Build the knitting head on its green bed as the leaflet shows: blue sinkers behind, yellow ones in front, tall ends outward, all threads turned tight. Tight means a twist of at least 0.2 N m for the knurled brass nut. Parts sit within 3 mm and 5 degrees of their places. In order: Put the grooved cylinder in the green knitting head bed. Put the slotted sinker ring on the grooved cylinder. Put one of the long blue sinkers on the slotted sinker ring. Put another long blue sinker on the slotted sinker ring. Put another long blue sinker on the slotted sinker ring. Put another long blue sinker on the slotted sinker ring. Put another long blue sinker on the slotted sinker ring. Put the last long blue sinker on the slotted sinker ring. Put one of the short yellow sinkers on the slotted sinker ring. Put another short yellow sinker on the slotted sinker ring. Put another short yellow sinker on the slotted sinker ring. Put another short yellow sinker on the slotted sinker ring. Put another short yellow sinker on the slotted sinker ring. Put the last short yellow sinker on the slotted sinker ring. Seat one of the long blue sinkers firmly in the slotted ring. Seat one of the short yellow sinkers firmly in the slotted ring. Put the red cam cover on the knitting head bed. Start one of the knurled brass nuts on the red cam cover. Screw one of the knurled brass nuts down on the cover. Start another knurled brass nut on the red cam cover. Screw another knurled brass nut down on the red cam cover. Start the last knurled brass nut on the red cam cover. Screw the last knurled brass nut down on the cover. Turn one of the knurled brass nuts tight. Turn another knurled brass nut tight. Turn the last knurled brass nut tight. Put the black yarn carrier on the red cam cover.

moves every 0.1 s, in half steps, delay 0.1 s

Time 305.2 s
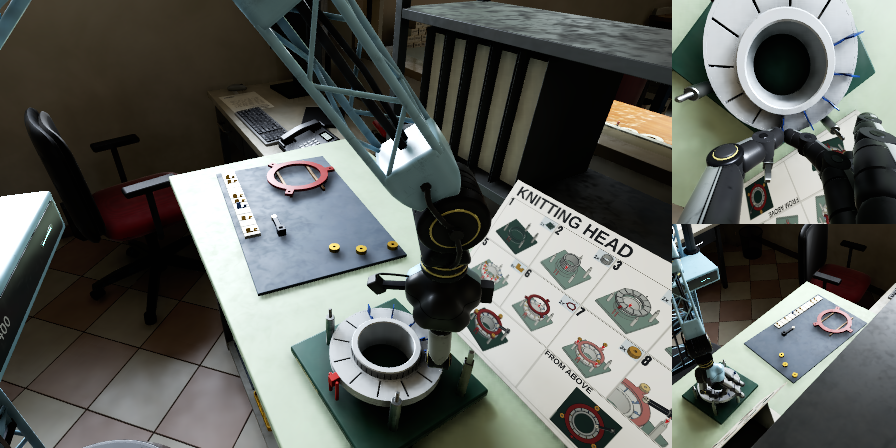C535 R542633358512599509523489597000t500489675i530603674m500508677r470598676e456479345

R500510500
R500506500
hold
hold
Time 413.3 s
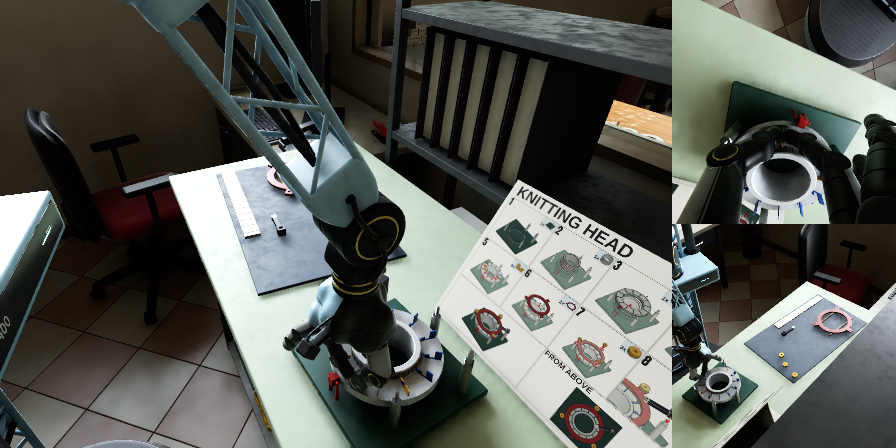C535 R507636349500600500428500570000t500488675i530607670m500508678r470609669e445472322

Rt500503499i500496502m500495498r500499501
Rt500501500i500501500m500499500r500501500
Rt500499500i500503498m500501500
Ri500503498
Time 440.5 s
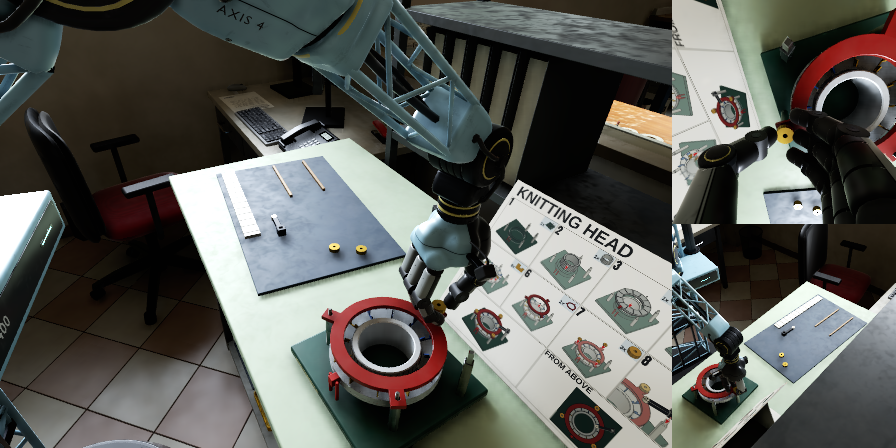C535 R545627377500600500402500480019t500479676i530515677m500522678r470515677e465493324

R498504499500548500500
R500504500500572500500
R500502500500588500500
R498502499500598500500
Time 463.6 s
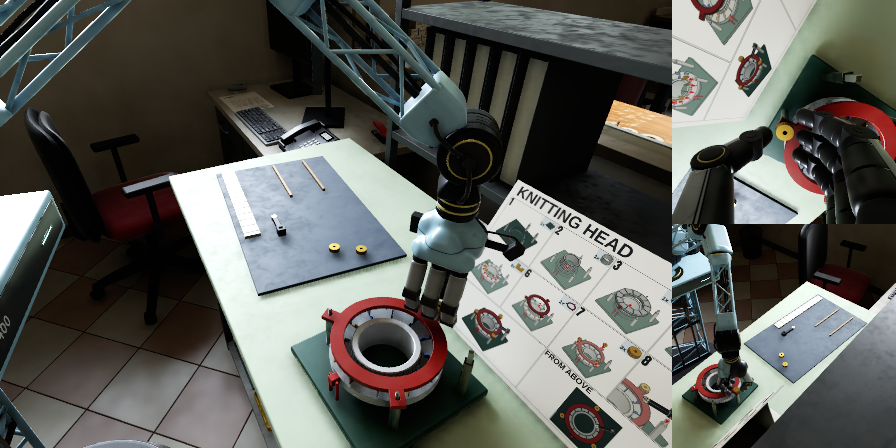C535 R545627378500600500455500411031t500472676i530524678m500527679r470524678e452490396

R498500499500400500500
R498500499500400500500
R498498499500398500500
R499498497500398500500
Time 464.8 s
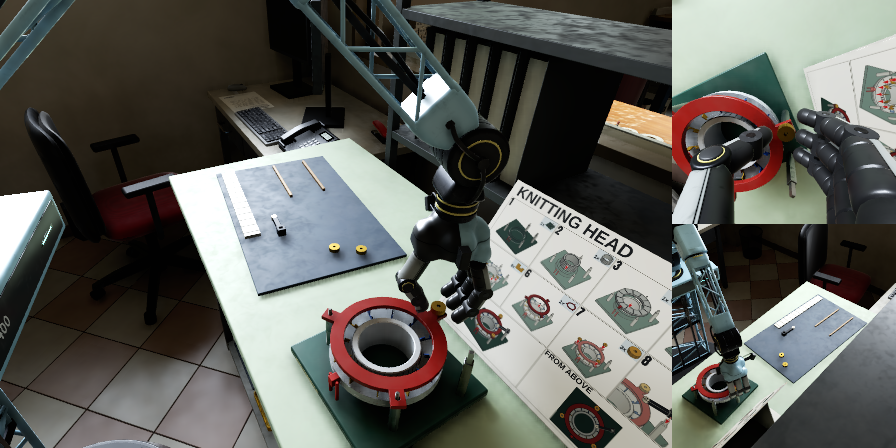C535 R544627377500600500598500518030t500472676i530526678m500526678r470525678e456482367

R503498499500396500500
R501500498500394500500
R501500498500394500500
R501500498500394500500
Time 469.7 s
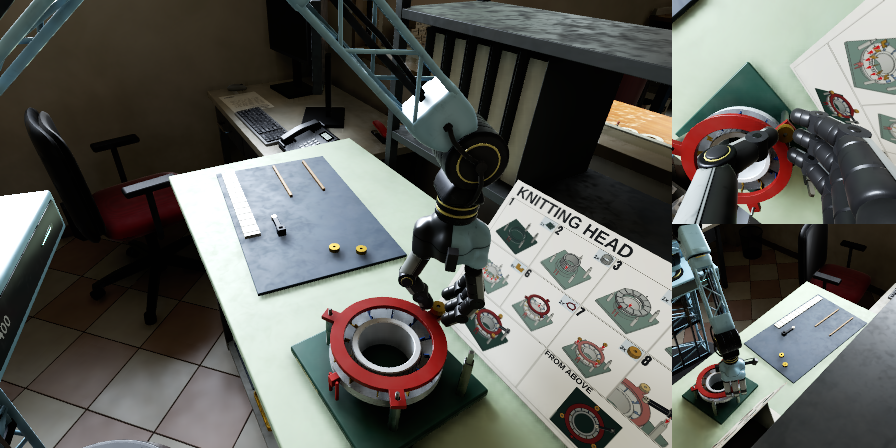C535 R545627377500600500595500470018t500481675i530517677m500522679r470516677e456483372

R499500502500604500500t500502500
R499500502500602500500i500501500
R499502502499602502500t500501500m500493498r500501501
R499502502499602502500t500500499i500502501
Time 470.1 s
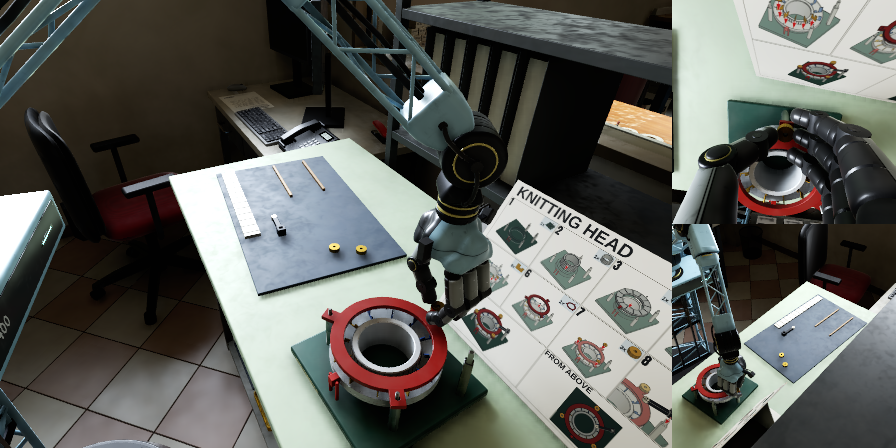C535 R545627377500600501550501413018t500480676i530517677m500522679r470516677e454485381

R499502502499600502500m500494498r500502501
R499502502498600499500t500499500i500502501m500495499
R499502502498602499500i500501500m500494498r500501500
R499502502500602500500t500503499i500499499m500493498r500499499
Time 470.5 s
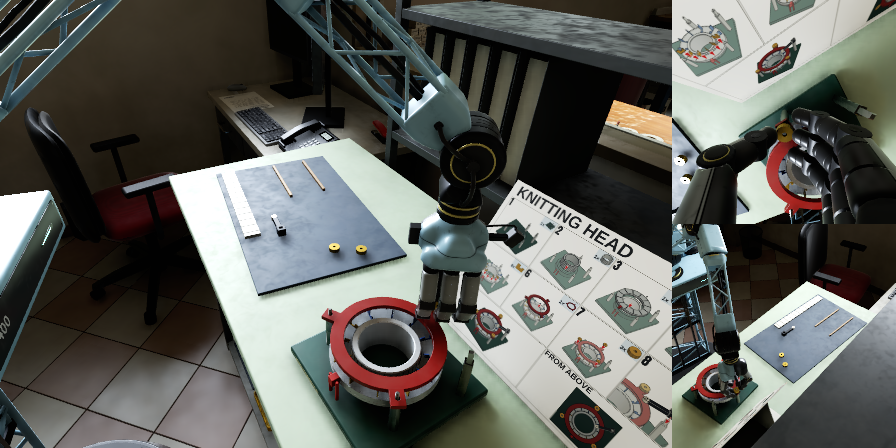C535 R545627377500600500480500402019t500479675i530519678m500521679r470517678e453488391

R502502501500600500500t500505499
R502502501500598500500
R501502503499598502500t500506499i500499500m500493498r500499500e494530549
R500502500499598502500i500499500r500499500
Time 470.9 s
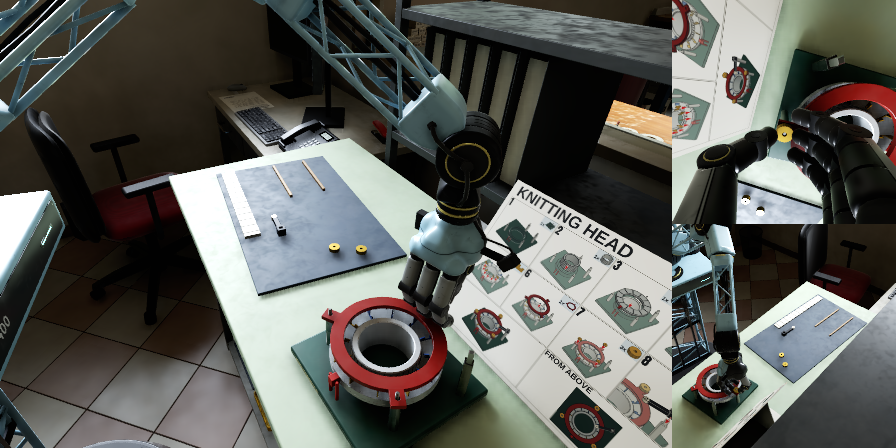C535 R545627377500600500420501439018t500479675i530518677m500521679r470516677e452492400

R500502500500596500500t500504499
R500502500500570500500t500503499m500494498
R500502500500532500500t500501499i500501500r500501500
Rm500495498
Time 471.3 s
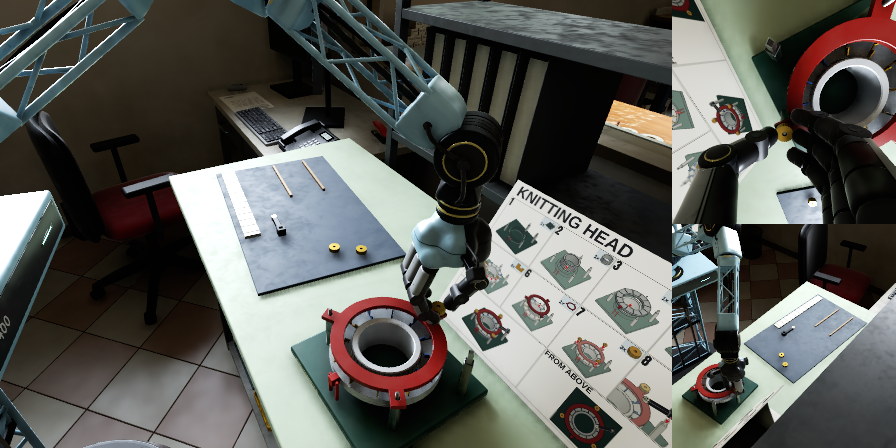C535 R545627377501600500400501498018t500480676i530517677m500521679r470516677e450497408

Rt500501500i500502501r500502501
Rt500501500i500501501
Rt500501500i500500501m500498500r500500501
Rt500501500i500499499m500500501r500499499
Rt500499500i500500499m500501500r500500499
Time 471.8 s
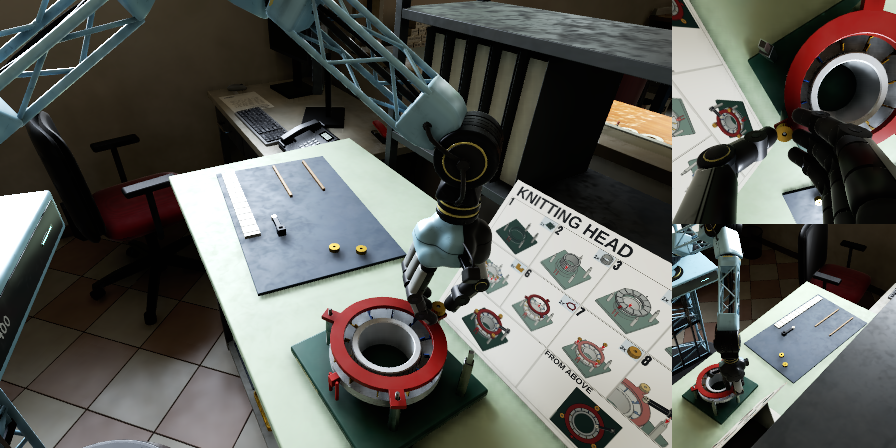C535 R545627377501600500400501501020t500479676i530518677m500522679r470516678e450498408

hold
Rt500498500i500502500m500501499r500502500
Rt500497500i500503500m500502500r500503500
Rt500493499i500506500m500506499r500507500
Rt500492500i500508501m500506500r500510501
Ri500507501
Rm500502500
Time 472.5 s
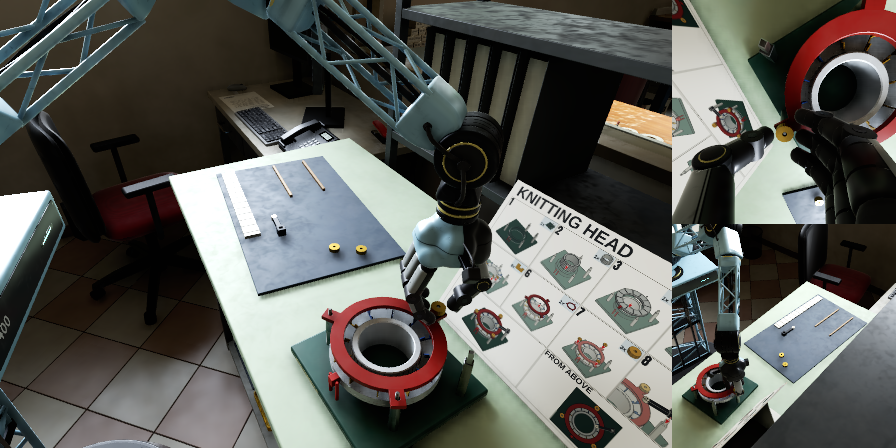C535 R545627377500600500400500501031t500473675i530523677m500527678r470523677e450498408

hold
hold
R499482502500498500500i500501500r500501500
R498456504500494500500
R490446522500468500500
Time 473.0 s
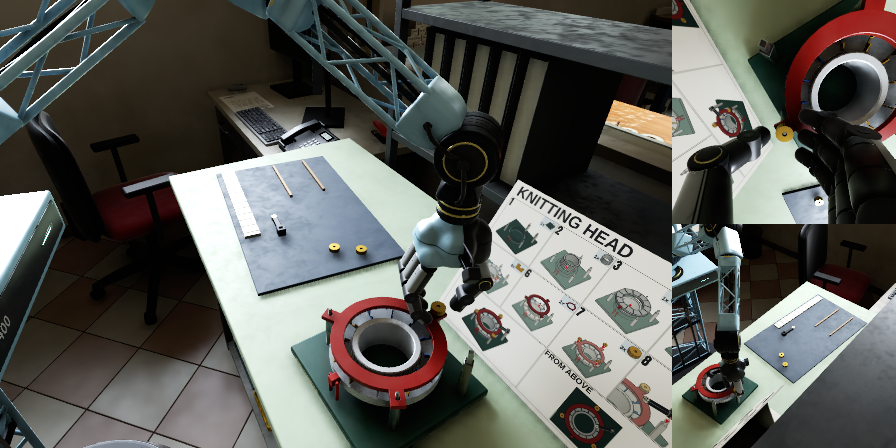C535 R545625378501600500400501500036t500470676i530528678m500529678r470528678e449495408

R477458547500432500500
R471486566499404502500
R469510574499394502500e479476498
R469526574500390500500e486484497
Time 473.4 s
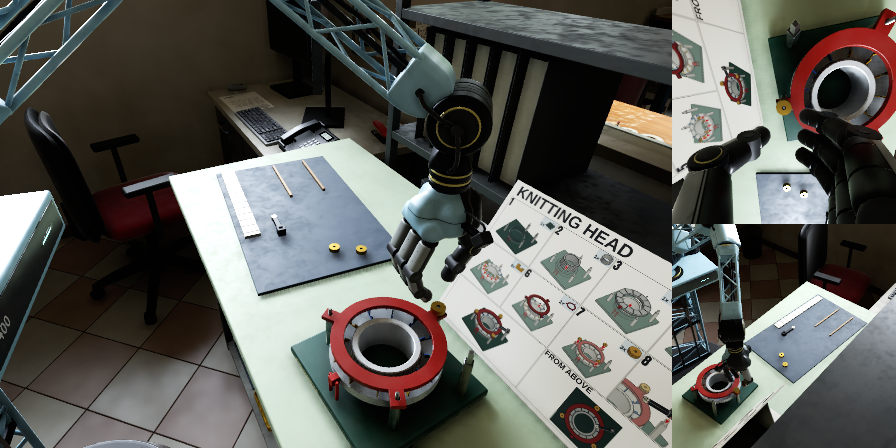C535 R542618386500600500408500460036t500469676i530528678m500529678r470528678e444489406

R468528576500390500500
R466526575500390500500
R466528575500390500500
R468530576502390501500
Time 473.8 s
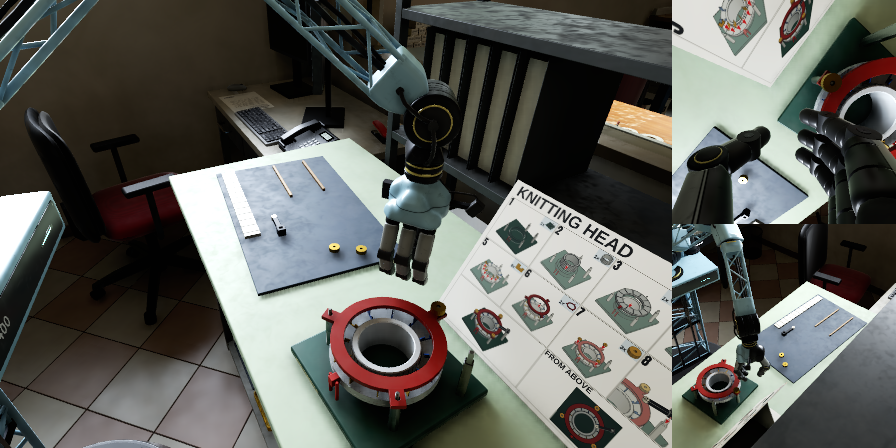C535 R535624401500600500463500407036t500469676i530528678m500529678r470528678e442486405

R469528574502390501500
R469528574500390500500
R467528573501390498500
R466528575502390501500
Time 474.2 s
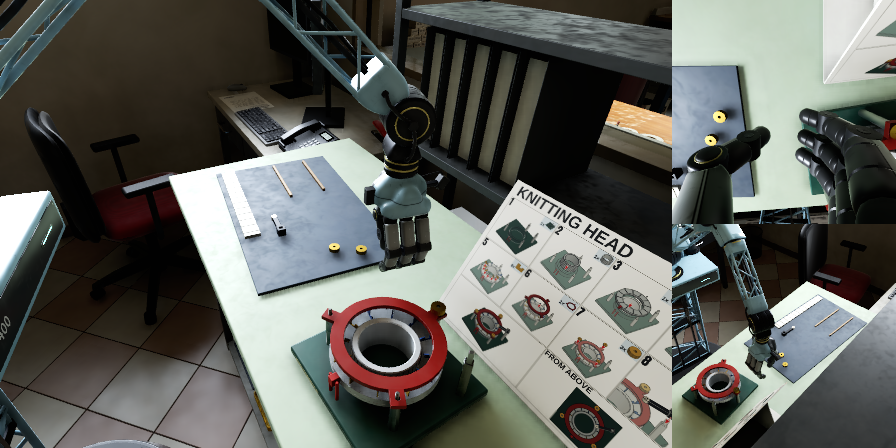C535 R529630416500600499540499408036t500469676i530528678m500529678r470528678e442485403

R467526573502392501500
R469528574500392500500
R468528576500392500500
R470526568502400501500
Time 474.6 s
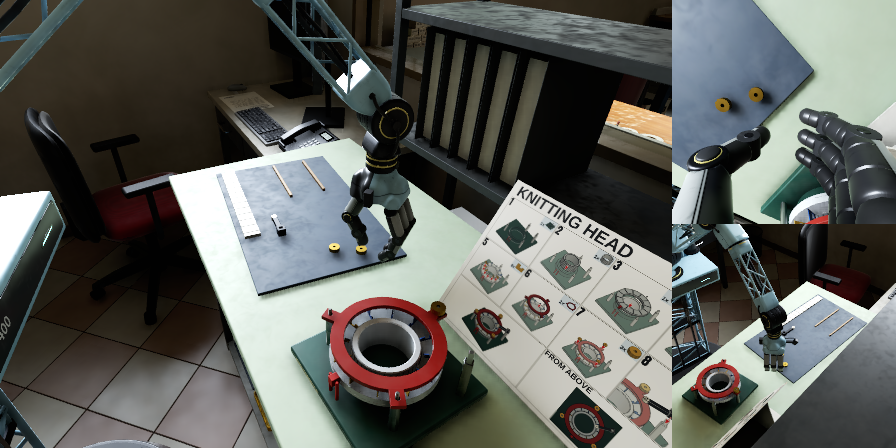C535 R522636432500600499593500463036t500469676i530528678m500529678r470528678e444486402

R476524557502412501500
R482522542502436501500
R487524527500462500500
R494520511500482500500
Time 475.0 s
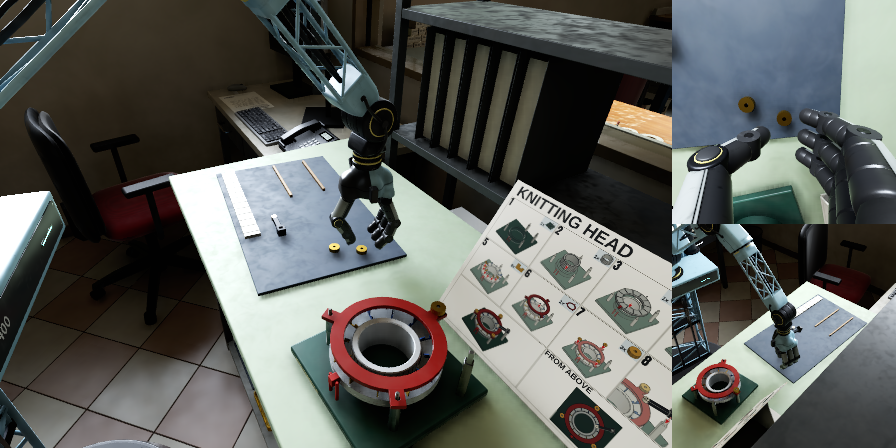C535 R517641444500600500597500524036t500469676i530528678m500529678r470528678e447489402

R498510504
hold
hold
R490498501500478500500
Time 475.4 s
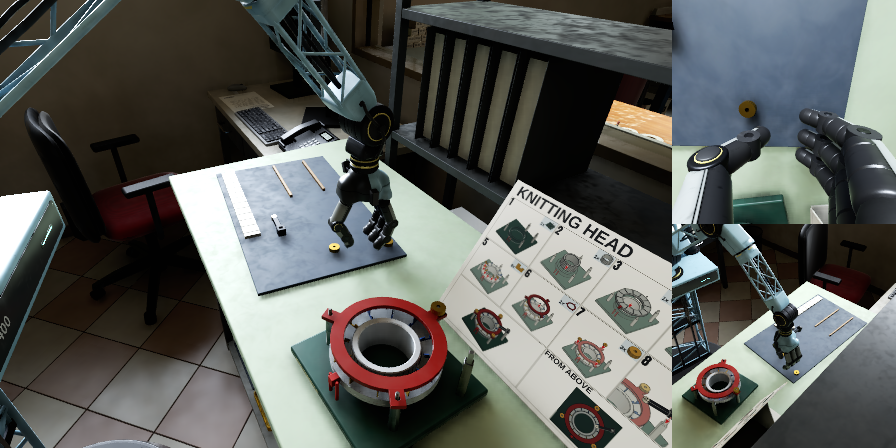C535 R516644445500600500595500532036t500469676i530528678m500529678r470528678e448491403

R478496502500450500500
R467494503502420501500
R460494503502402501500
R457494504500390500500
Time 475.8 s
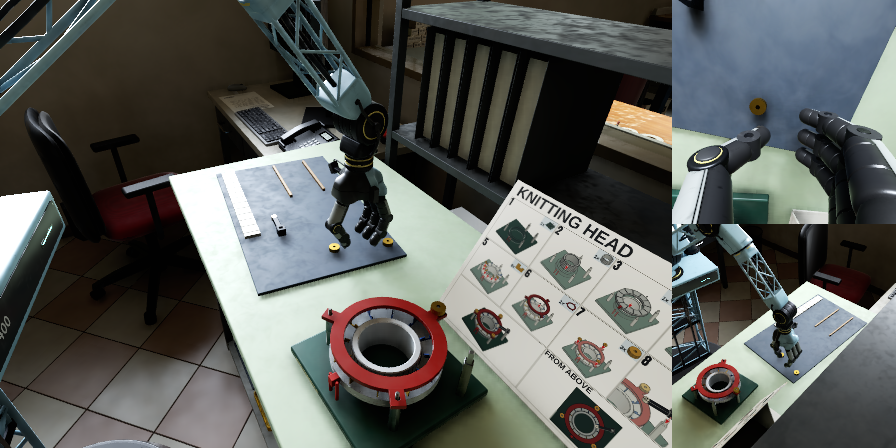C535 R512643446500600500580500560036t500469676i530528678m500529678r470528678e449489399

R456492506500388500500
R460492506500398500500
R467496503500412500500
R474506502499438502500
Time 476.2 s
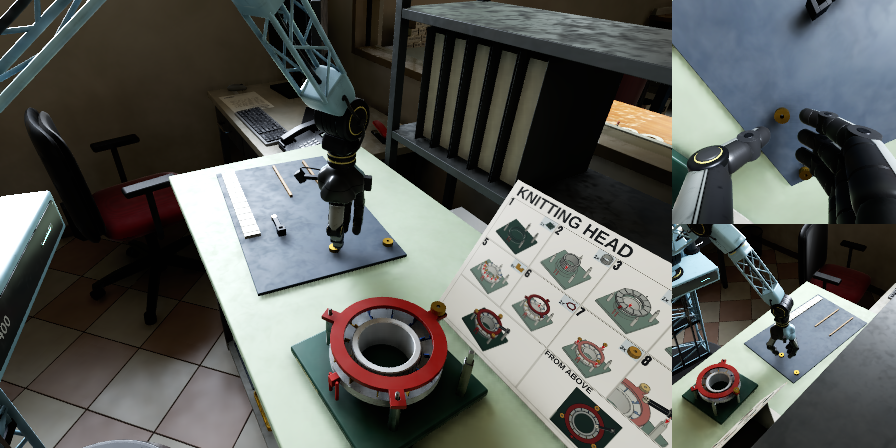C535 R504642447501600500516500599036t500469676i530528678m500529678r470528678e451486391

R486514501499462502500
R493514501
R498508499500496500500
hold
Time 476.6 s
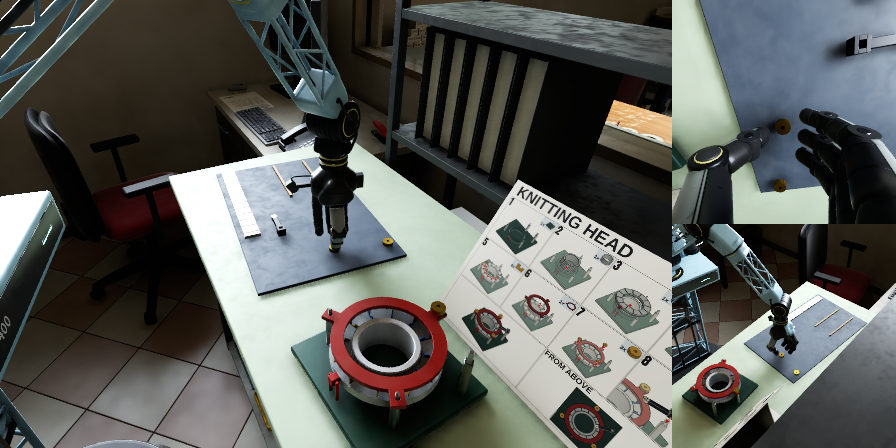C535 R500644448500600500484500599036t500469676i530528678m500529678r470528678e453486389

hold
R502514496
R503530495
R502536496
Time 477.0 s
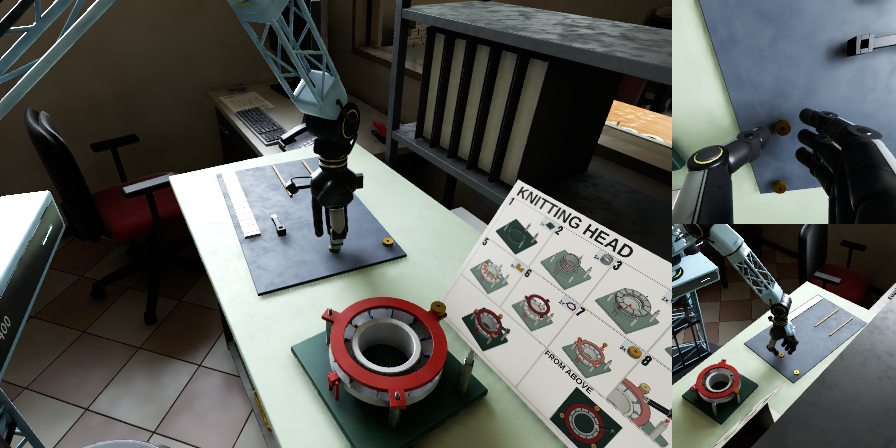C535 R500644447500600500484500599036t500469676i530528678m500529678r470528678e453487389

R502530501
R500516500
hold
hold
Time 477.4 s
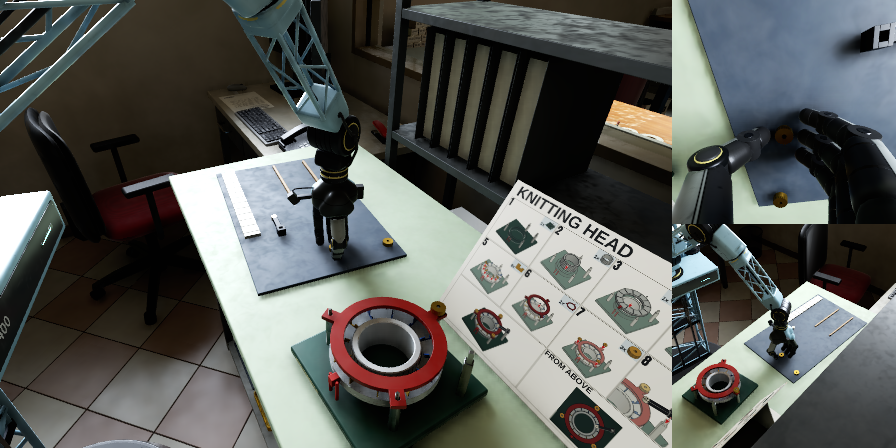C535 R501650447500600500484500599036t500469676i530528678m500528678r470528678e455490391

Rt500501500i500499500m500498500r500499500
Rt500505500i500495500m500495500r500495500
Rt500508500i500492500m500491500r500492500
Rt500504500i500498500m500497500r500498500
Rt500510497i500496499m500495499r500495499
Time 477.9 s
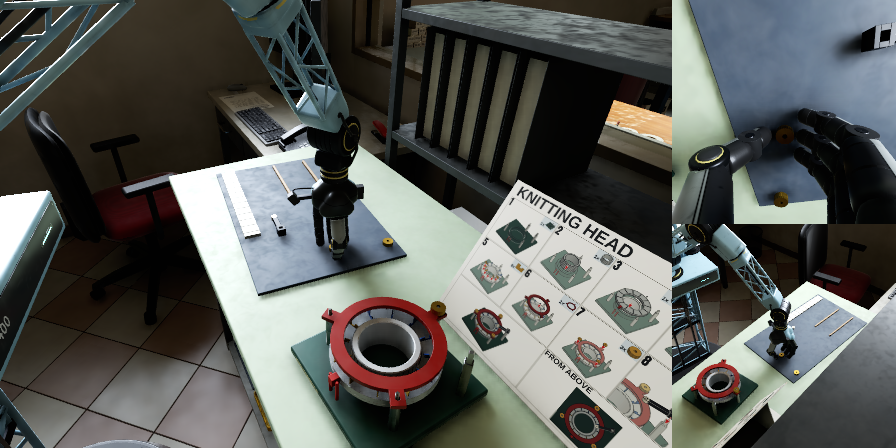C535 R501650447500600500484500599030t500472676i530524678m500525678r470524678e455490391

Rt500520493i500490497m500490497r500490497
R497498501t500526489i500486496m500486496r500486496
R500476496500498500500t500521491m500486496r500489496
R503452486500494500500t500518492i500492497m500481494r500492497
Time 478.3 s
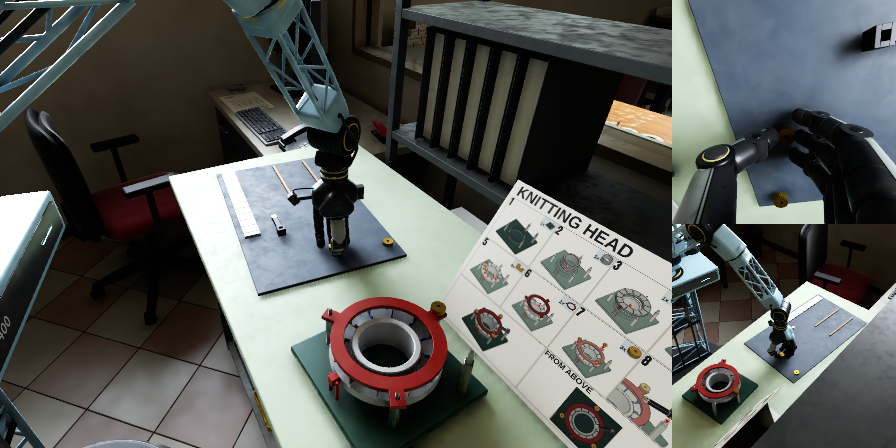C535 R501650447500600500484500599018t500483673i530515676m500524678r470515676e455490391

R511434451500482500500t500513495i500496499m500476492r500495499
R517436414500470500500t500510497r500498500
R523446385502460501500t500509498i500500501r500500501
R525458375499456502500t500508498m500480494
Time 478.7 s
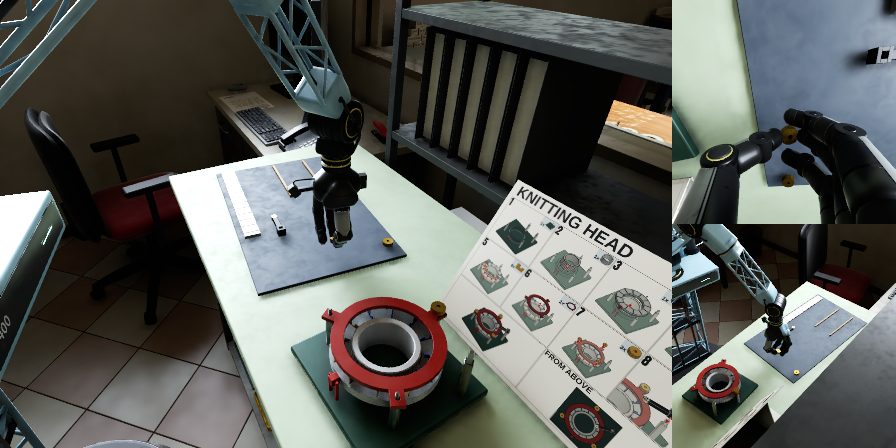C535 R502639438501600500473500596017t500487672i530508673m500527680r470507673e452482380

R526464371499454502500t500507498i500502502m500482495r500502502
R526466373499454502500t500505498i500503501m500484495r500503501
R526466373500454500500t500503499i500504502m500486496r500504502
R525466375500456500500t500500501i500505502m500488496r500505502
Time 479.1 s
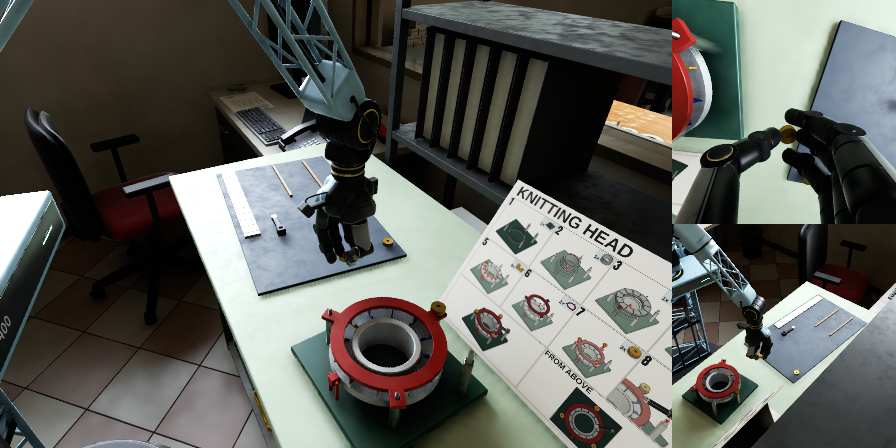C535 R507631412500600500443500582018t500484674i530510675m500526680r470509675e452476358

R525466379499456502500t500499501i500505502m500489497r500505502
R525466377499456502500m500490497
R526466376500456500500t500501499i500503501m500492498r500503501
R526466373500454500500m500494498
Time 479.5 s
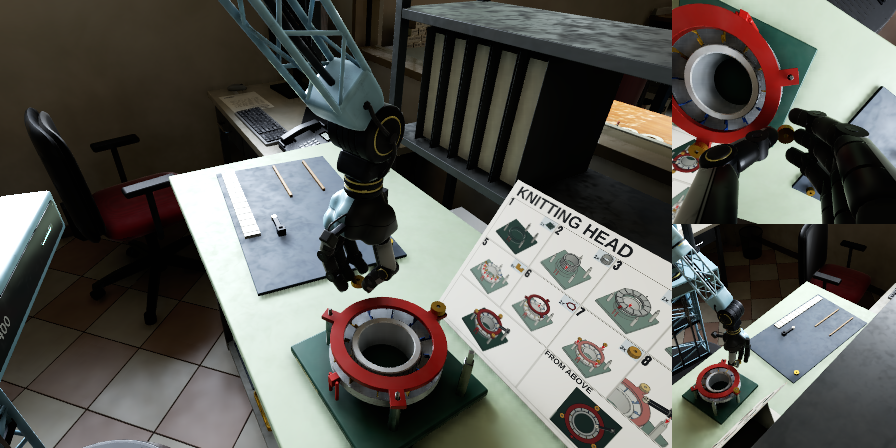C535 R513624387500600500420500560020t500480676i530515677m500523679r470514677e448472338

R526466373499454502500t500502499
R526466373499454502500t500504499m500493498
R526466373498454499500t500506498i500499500r500499500
R525470375498454499500t500507498m500492498
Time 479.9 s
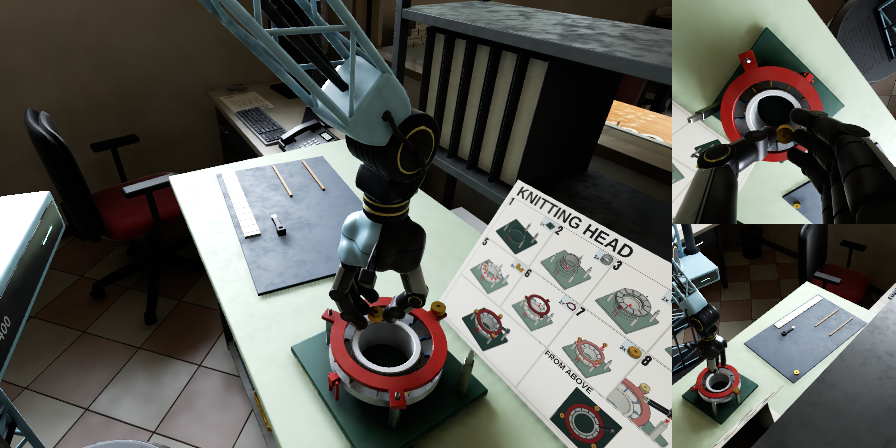C535 R518617361500600501405499532020t500479676i530516678m500522679r470516677e442471318

R521496393500460500500
R518530416500470500500t500506498
R511548451500482500500t500504499m500492498
R504546480t500503499m500493498
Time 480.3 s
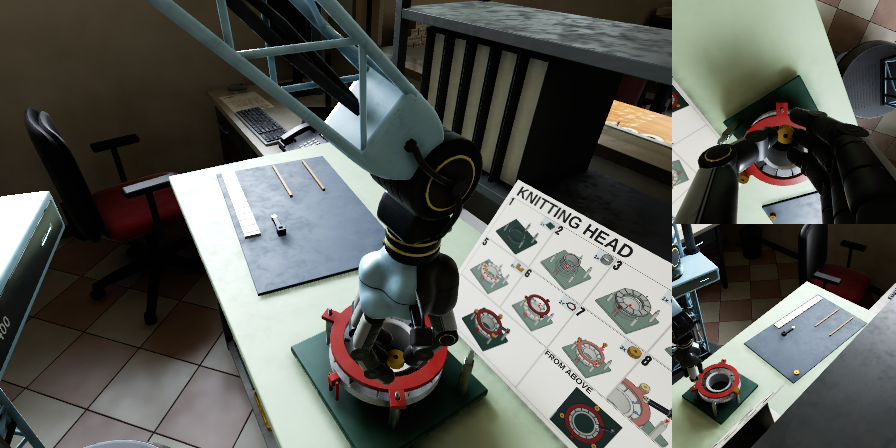C535 R522616339500600501400500504019t500480676i530515678m500522679r470515677e439474304

R501528498t500502499i500501500r500501500
R499510502498500499500m500494498
R499500502t500502499
Rt500503499m500493498
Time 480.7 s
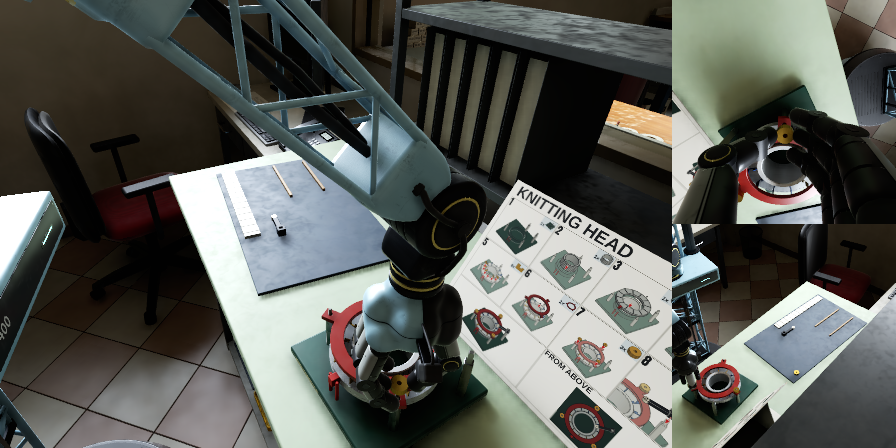C535 R523622336500600501400500501020t500479676i530516678m500522679r470515677e442477302

Rt500505498i500499500r500499500
R499504502t500506498m500492498
R498506504
R499510506
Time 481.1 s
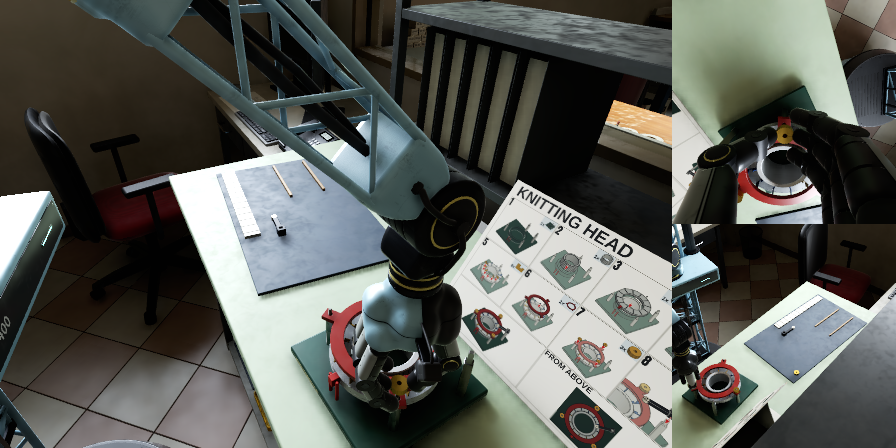C535 R523622336500600500400500501020t500479676i530516678m500522679r470515677e442477302

R499510506m500493498
R500512504t500505499
R499512502t500504499r500501500
R500512500i500501500
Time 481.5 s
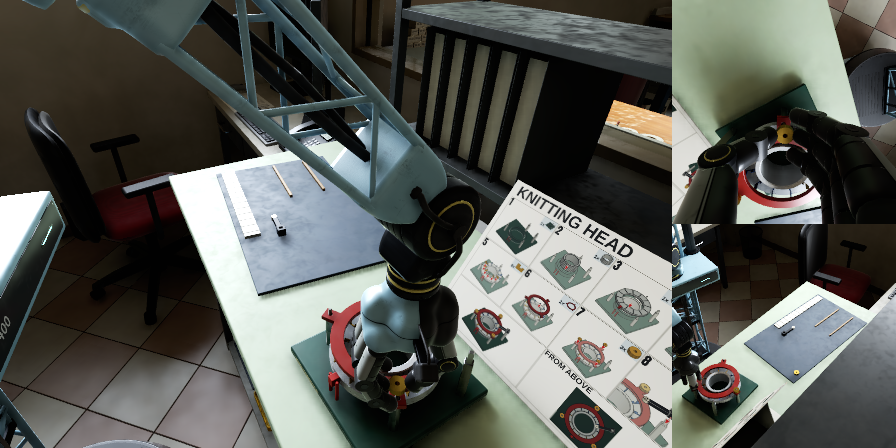C535 R522625337500600500400500501019t500479676i530515677m500522679r470515677e444478302

R500512500t500503499m500494498
R500498500
hold
hold
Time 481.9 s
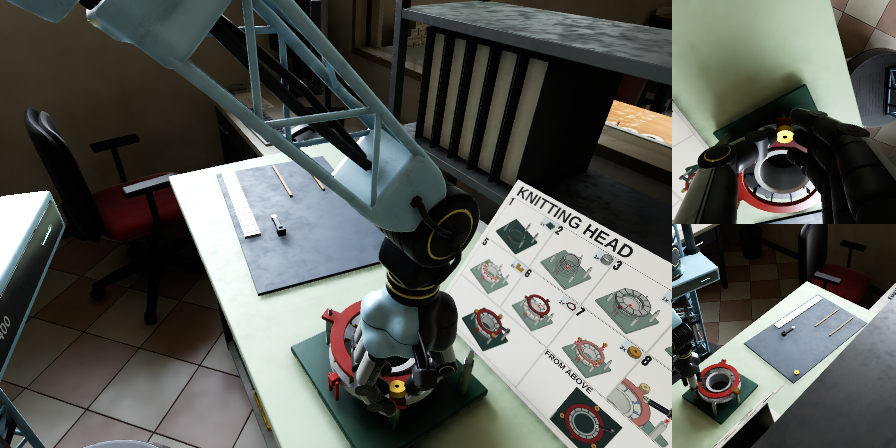C535 R523626337500600500400500501020t500479676i530516678m500522679r470516677e444479302

hold
hold
hold
R500494500t500504499m500493498
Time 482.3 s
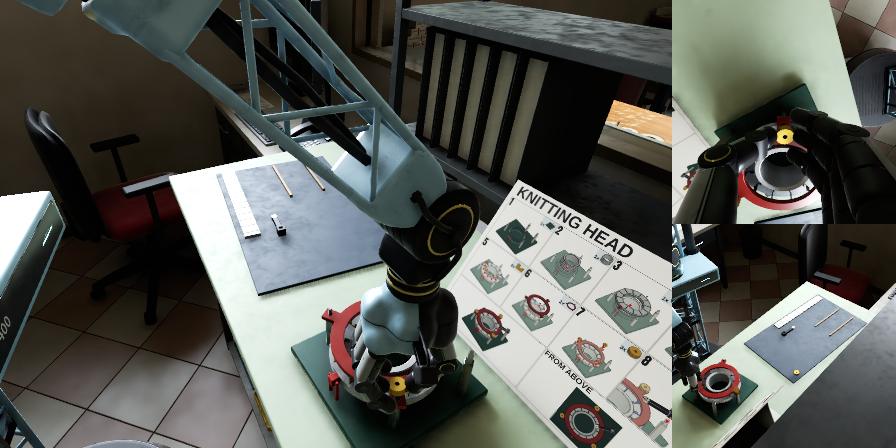C535 R522625338500600500400500501020t500479676i530516678m500522679r470516677e444478302

R500492500
R500492500
hold
hold
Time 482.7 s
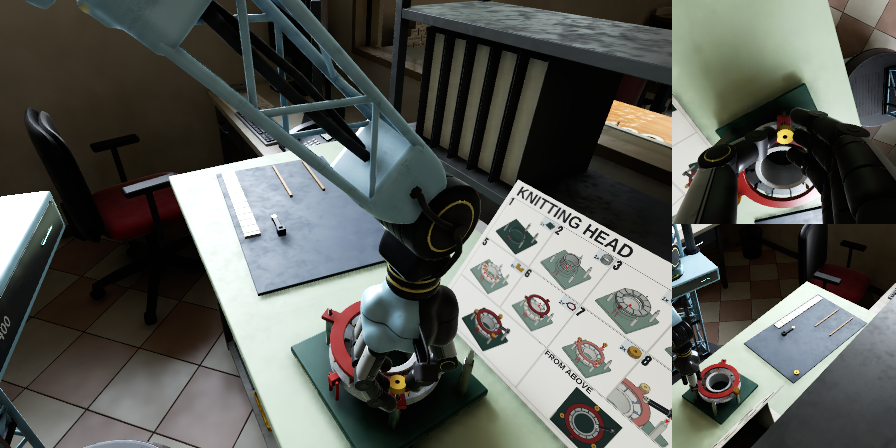C535 R522624338500600500400500501020t500479676i530516678m500522679r470516677e443478303

hold
R499500497m500494498
R501504494
R501508494
R500510496
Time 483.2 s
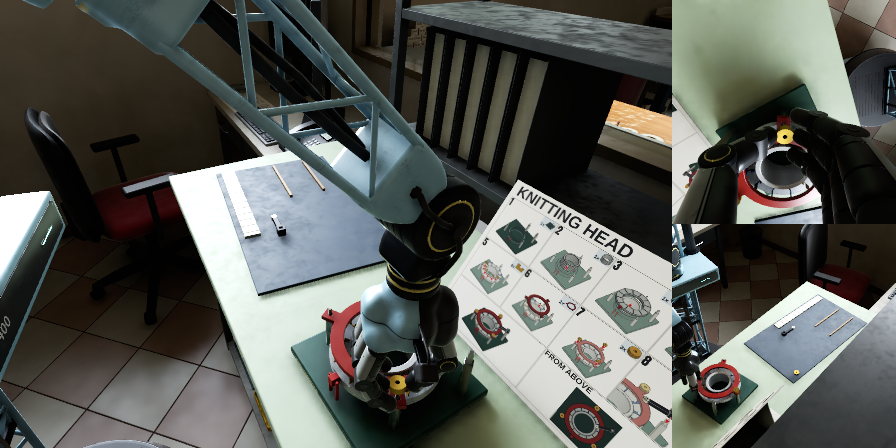C535 R522624337500600500400500501020t500479676i530516678m500522679r470516677e443478302

R500510500
R500510500
R500512500
R500512500
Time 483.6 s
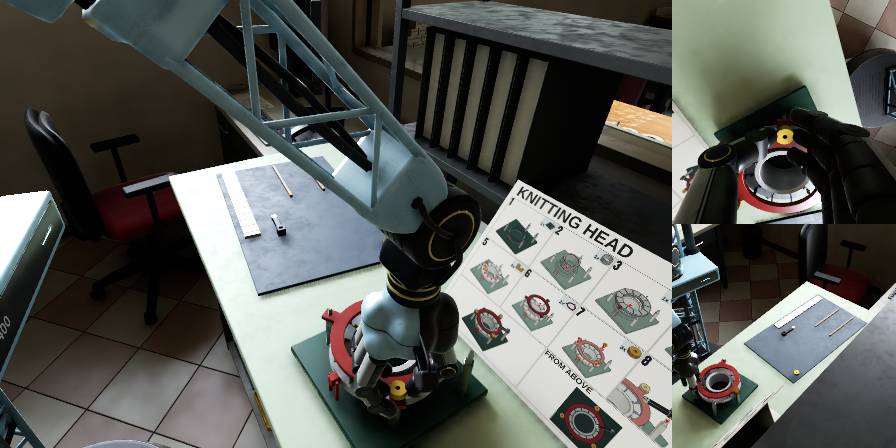C535 R523627337500600500400500501020t500479676i530516678m500522679r470516677e445479302

hold
R500500500
hold
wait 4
R498500499500522500500
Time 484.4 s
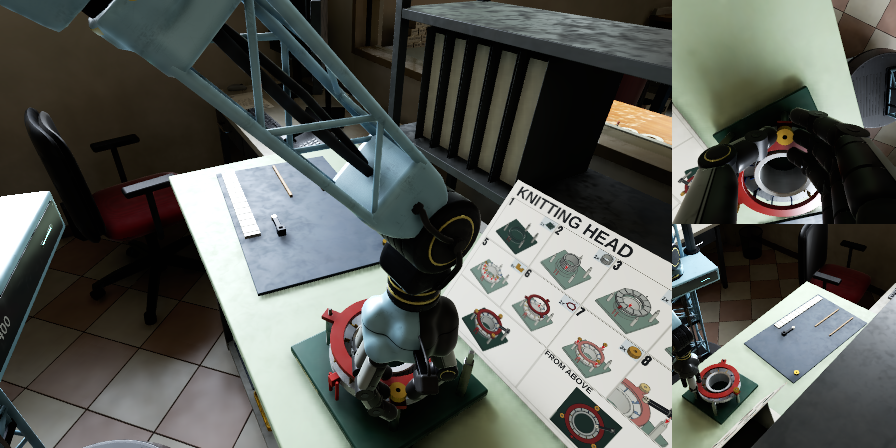C535 R523628337500600500400500501020t500479676i530516678m500521679r470516677e445480302

R498500499500548500500
R497500501500574500500
R497500501500590500500
R497500501500602500500
